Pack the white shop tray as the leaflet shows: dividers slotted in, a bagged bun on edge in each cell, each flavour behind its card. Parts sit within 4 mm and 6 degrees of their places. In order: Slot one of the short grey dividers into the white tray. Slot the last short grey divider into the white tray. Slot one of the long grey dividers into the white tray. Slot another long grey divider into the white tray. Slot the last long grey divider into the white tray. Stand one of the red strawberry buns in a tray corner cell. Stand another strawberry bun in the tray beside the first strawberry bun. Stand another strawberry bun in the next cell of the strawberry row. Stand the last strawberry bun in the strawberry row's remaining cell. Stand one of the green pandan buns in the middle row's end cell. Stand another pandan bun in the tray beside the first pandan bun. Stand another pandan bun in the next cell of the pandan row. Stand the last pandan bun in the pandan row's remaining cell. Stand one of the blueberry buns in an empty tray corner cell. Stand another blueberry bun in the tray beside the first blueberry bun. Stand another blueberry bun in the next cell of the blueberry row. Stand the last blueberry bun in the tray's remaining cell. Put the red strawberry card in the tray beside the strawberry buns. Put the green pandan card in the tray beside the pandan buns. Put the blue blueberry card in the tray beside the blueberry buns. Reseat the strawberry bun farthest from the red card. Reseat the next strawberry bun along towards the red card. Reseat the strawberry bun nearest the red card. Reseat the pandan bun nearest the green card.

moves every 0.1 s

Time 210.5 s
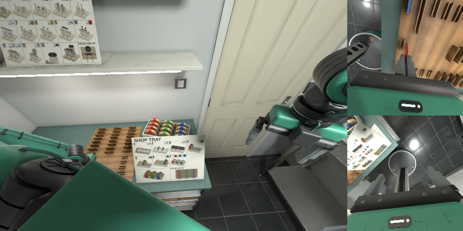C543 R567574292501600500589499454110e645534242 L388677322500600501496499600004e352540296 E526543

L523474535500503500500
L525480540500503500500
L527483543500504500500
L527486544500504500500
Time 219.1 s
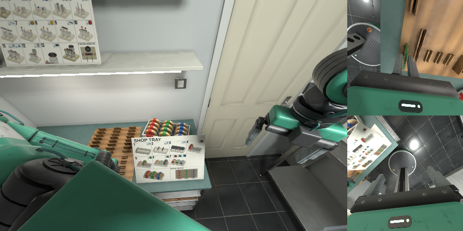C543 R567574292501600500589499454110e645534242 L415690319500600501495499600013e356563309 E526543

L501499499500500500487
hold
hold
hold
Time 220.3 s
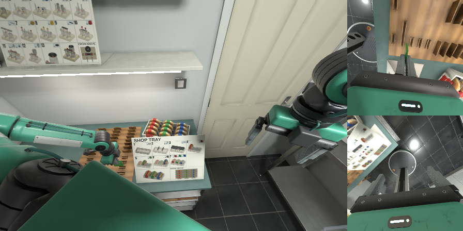C543 R567574292501600500589499454110e644534242 L418667334500600501499499600004e354551304 E526543

L509473543500503500500
L509475544500503500500
L512478543501504500500
L517479543501504500500
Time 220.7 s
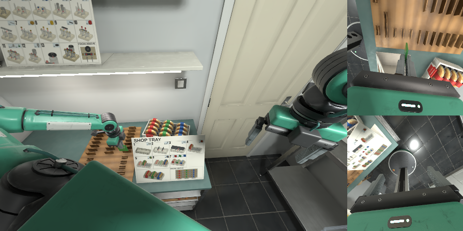C543 R567574292501600500589499454110e645534242 L424656353500600501505499600004e355555306 E526543

L522482542500503500500
L527486540500503500500
L534492536501504500500
L540497530501504500500e525535533
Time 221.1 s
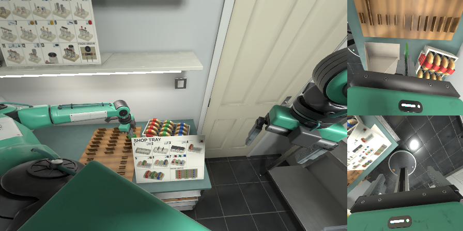C543 R567574292501600500589499454110e645534242 L435652368500600501509499600004e361568317 E526543

L544502524501503500500e531534535
L547506519500503500500e533531534
L548510515500504500500
L548512514501504500500
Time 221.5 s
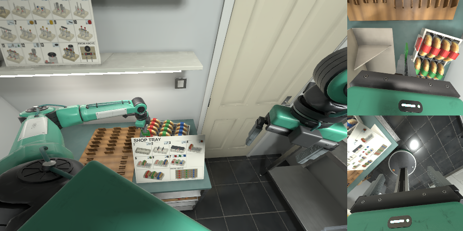C543 R566574292501600500589499454110e644534242 L457655378500600500515500599004e375581331 E526543

L547514513501504500500
L546516513501504500500
L543519512501503500500
L539524511500502500500
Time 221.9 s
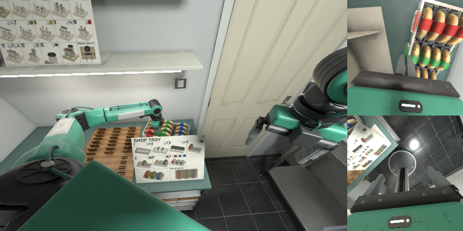C543 R566574291501600500589499454110e644534242 L477663384500600500520500598004e392592340 E526543

L529525508500502500500
L517522504
L506514501501501499500
L502505499
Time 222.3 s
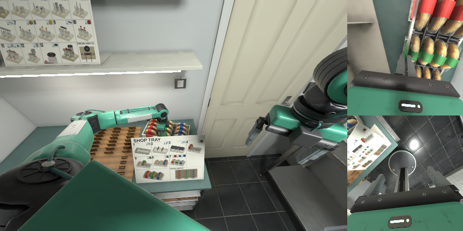C543 R566574291501600500589499454110e644534242 L483672385500600500522499597004e401599343 E526543

L500500498
hold
hold
L499504499
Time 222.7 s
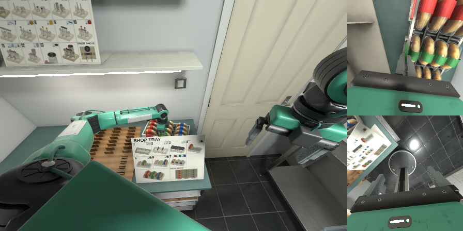C543 R566574291501600500589499454110e644534242 L484672385501600501522499597004e401599343 E526543

L499508499
L499509498
L499507499
L500505501
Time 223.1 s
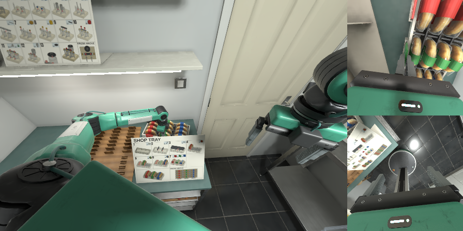C543 R566574291501600500589499454110e644534242 L483676386501600501522499598004e402600342 E526543

L501503502
L501503501
L501504500
L500508500
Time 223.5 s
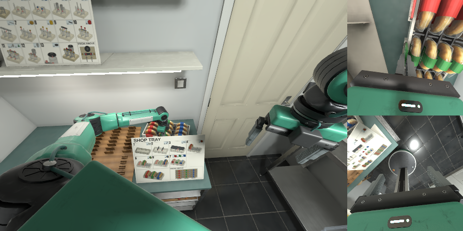C543 R566574291501600500589499454110e644534242 L484678386500600500522500597004e403601343 E526543

L500511499
L500513498500500500500
L500513498
L499512498
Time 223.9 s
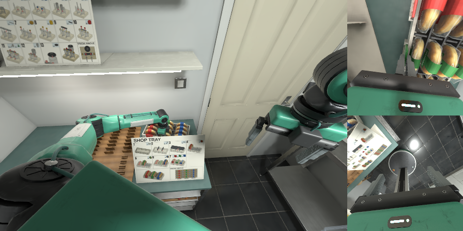C543 R566574291501600500589499454110e644534242 L483684386500600500522500598004e404604342 E526543

L499508498
L500504498
hold
hold
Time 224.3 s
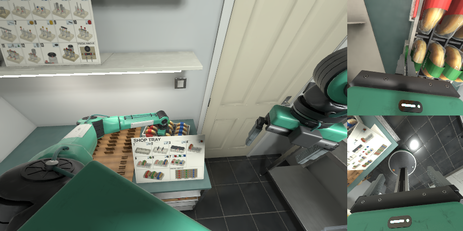C543 R566574291501600500589499454110e644534242 L483686386501600500522499597004e404605342 E526543

hold
L500499499500500500510
L500499499500500500507
hold
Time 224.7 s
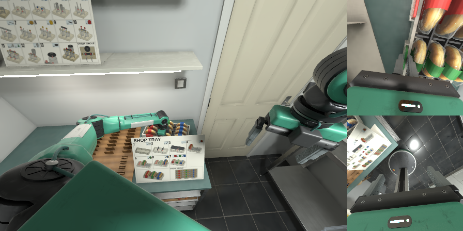C543 R566574291501600500589499454110e644534242 L483686386501600500522499597011e404605341 E526543

hold
L500494499
L500484499e499492504
L495472498
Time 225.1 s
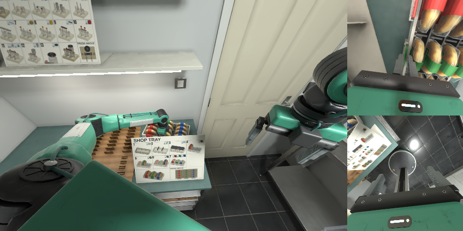C543 R566574291501600500589499454110e644534242 L483681386501600500522499597011e403603342 E526543

L487464496500499500500
L477461492500498500500
L467464488500498501500
L461469486499498500500
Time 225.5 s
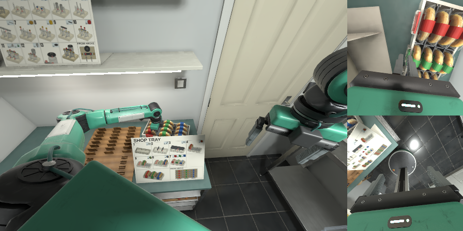C543 R566574291501600500589499454110e644534242 L472665382500600501520499598011e392594340 E526543

L457474485499498500500
L454477484500497500500
L454480484500497500500
L454483483499497500500
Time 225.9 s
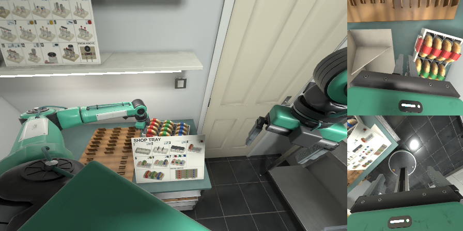C543 R566574291501600500589499454110e644534242 L452656376501600501516499599011e375582330 E526543

L453485481
L453487480500498500504
L453491477500497501500
L454494474500497501503
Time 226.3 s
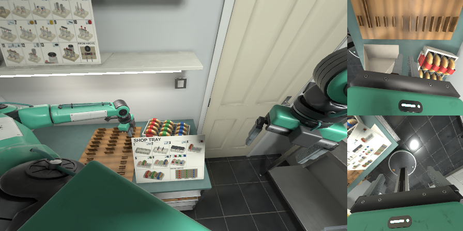C543 R566574292501600500589499454110e644534242 L431652368500600501512499599018e361568317 E526543

L455496472500497500500
L456498470500497500503
L457501469500497500500
L459503468500497500503e492468472
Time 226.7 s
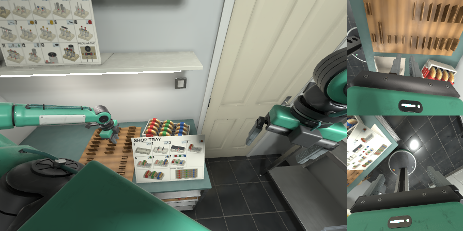C543 R567574292501600500589499454110e645534242 L411652356500600501507499600024e354550303 E526543

L459504467500497500500e494470472
L460505467500497500500e496472474
L459506467
L460507467499498500500
